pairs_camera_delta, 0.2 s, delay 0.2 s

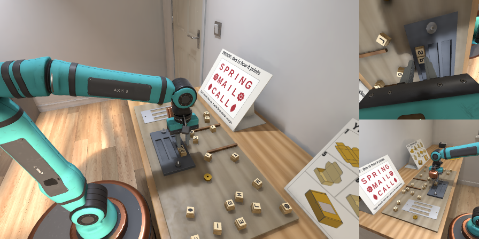R 14 94 777, 3 81 59, -94 22 -26, 26. Camera 1419, -2 -81 -58

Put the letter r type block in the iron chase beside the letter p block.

position x=+117 y=+2 z=-27 rotation rx=-0.2 ry=-8.0 rz=-5.5 grip=+1
